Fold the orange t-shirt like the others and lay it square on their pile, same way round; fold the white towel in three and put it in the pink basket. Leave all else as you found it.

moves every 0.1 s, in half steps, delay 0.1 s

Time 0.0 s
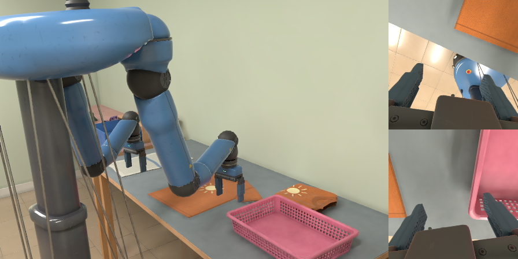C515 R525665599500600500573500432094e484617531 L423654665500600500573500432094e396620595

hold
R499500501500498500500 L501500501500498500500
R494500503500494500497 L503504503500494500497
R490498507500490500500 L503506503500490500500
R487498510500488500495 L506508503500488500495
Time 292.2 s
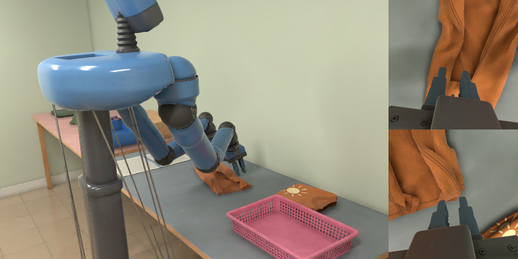C515 R545672680527596509591472531021e504625600 L523670717529595490409525467024e456638665

R499498502 L499500502
hold
hold
hold
R500498500500496500500 L498498496500496500500
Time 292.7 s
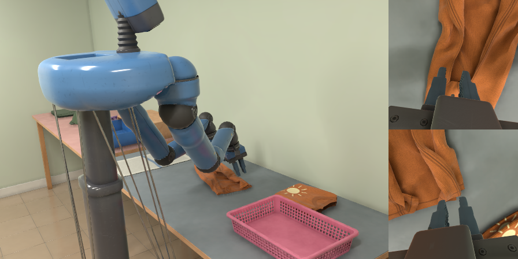C515 R545672680527596509591472531021e504625600 L523670717529595490409525467024e457638665

R500496500497492501500 L497496493498492499500
R500496500497488501500 L496494488497488501500
R501494503496484502504 L493494484497484501503
R501494503495480501500 L493494481496480500500
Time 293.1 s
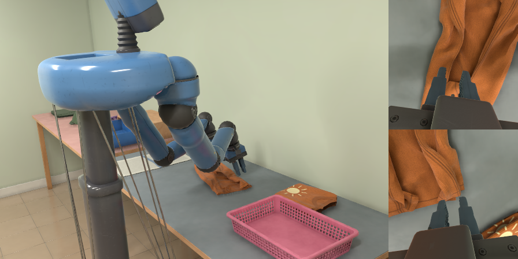C515 R545672681526596509589473538021e505624600 L523669715530595491412524460024e455640663

R501490503495478501507 L492492479494478499506
R501492503493474503500 L491492476494474499500
R502490504492470502506 L491492473494470499500
R501490503492466502500 L490490470493468500500
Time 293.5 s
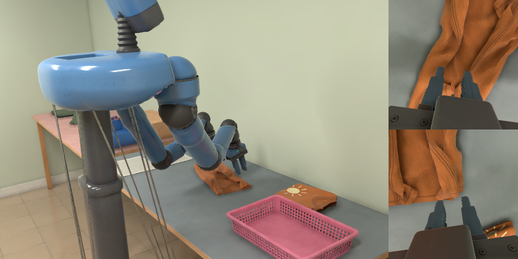C515 R545670681522597509580477555031e506622602 L521667710532594493421523443030e452643659

R500490504492466505503 L491490469493468500505
R500492504491466504500 L491492469493468500500
R500492504492466502503 L493494470493466500500
R501490505492468502500 L494494468494466499500
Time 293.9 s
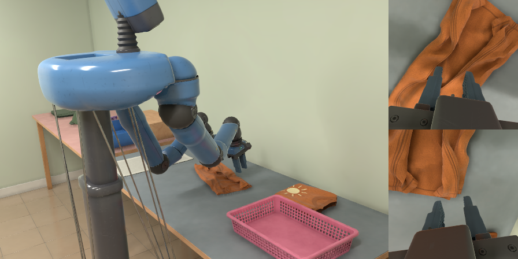C515 R546668682518598508566482573034e507620603 L519665705533594496435520427035e450645655

R501492505492468502503 L494494468494468499504
R500494504491466504500 L493496470493468500500
R500494504492466505500 L494498471493468500503
R501494505493466503500 L497500470492466498500
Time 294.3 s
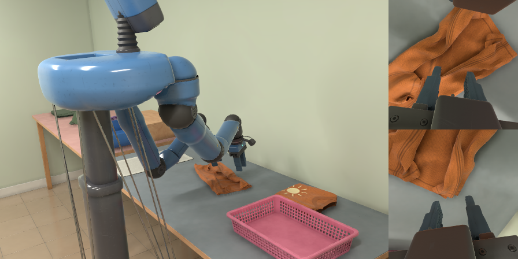C515 R546667684514599505543489590040e509615606 L518664697534594501459516410042e446648648

R501494505495466501504 L495500469492466498500
R499496506495466501500 L497500467493468500500
R499496506496466502503 L497500467493468500504
R499496506496466502500 L498500468492466498500
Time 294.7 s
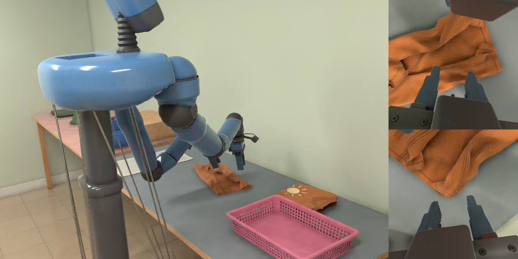C515 R546666685511599504518494598047e511612608 L517665690534594505483511402046e443649643

R500496504496466502500 L500500469492466498500
R499496506497466501500 L500500469492468498500
R499496506497466501503 L500500469492468498504
R497498505496470502500 L500502474493472500500
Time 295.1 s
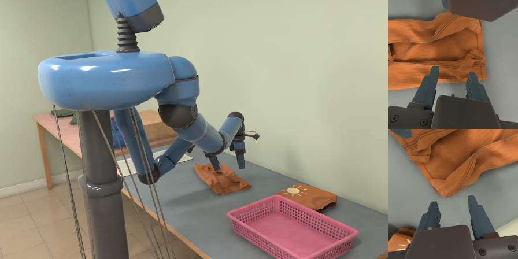C515 R546665686509600504492497600050e511610610 L517665683534594508509505401050e440651639

R499498506496474502500 L501502475496476500500
R500500504497478501500 L501502479496480500500
R499498502497482501500 L500500484496482500500
R499498502497488501500 L501500487497486498500
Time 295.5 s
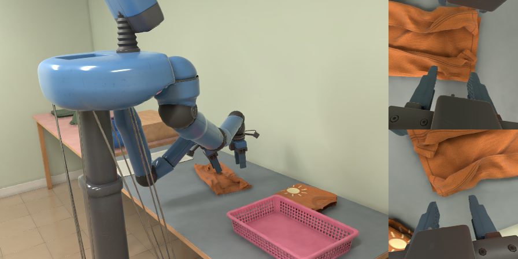C515 R545665687507600503475499597050e512607611 L517665679533594510525502403050e439651637

R499498502500492500503 L501500491498490499500
R499500502500494500500 L500500496
hold
hold
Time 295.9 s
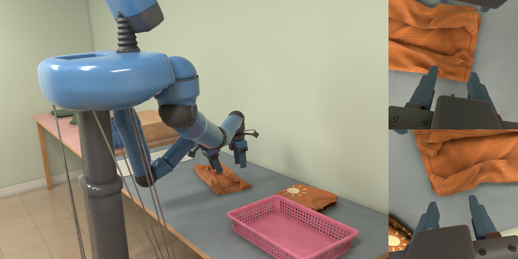C515 R545665688507600502467500595050e512606612 L517665677533594512533500405050e439651636

R500500500500500500503
hold
hold
L500500500
R500508500e499514497 L500510500e502510501
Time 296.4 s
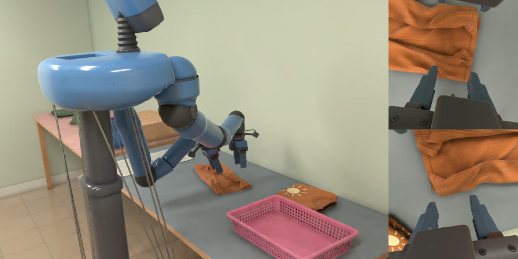C515 R545665688507600502467500594053e512606612 L517665677533594511532500405050e439651636

R500526500e499530497 L500526500e500528500
R500542500e500542500 L500540500e500540500
R500544500e500544500 L500544500e500544500
R500540500e500544500 L500542500e502542501
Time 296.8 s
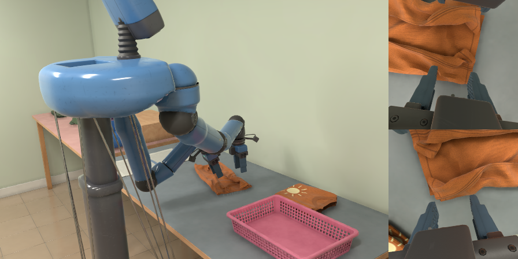C515 R545672688507600502467500594053e512611612 L517672677533594511532500405050e438656636

R500530500e500536500 L500530500e502532501
hold
hold
hold
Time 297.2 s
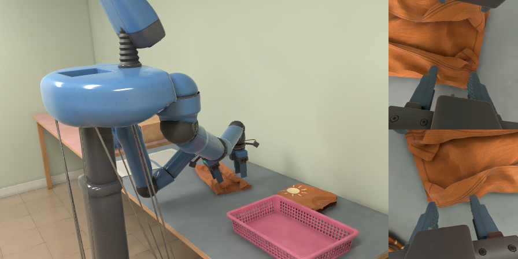C515 R545677688507600502467500594053e512618612 L517677677533594511532500405050e439663636

hold
hold
R498514499 L501512498499500502503
R498526499499502502500 L501526498499500502506
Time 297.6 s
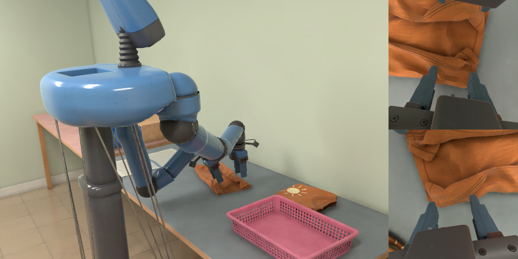C515 R545677688507600502467500594053e512618612 L517677677532594511532500405050e439663636

R498534496500502504500 L501534498498500503500
R499534497500500504500 L501536498498500503508
R498536496 L502532497498500503500
R498528499499500502497 L502526497
